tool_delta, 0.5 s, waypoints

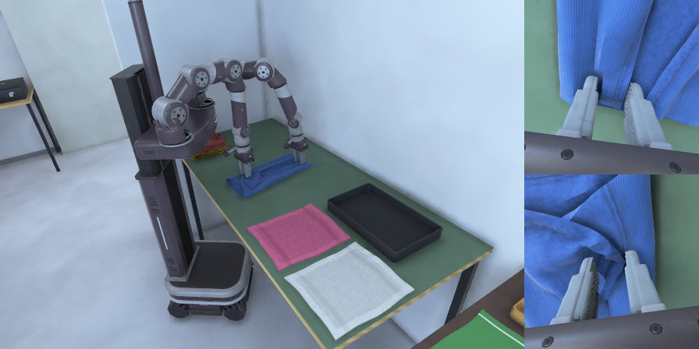R -140 813 1365, -1 100 -1, -62 0 78, 30. L 133 823 1478, 10 99 6, -63 1 78, 30. Base. Camera 1629, -4 52 85, 100 7 0

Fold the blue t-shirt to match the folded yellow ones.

R500527494500500500500 L500530495500500500500 B500500500
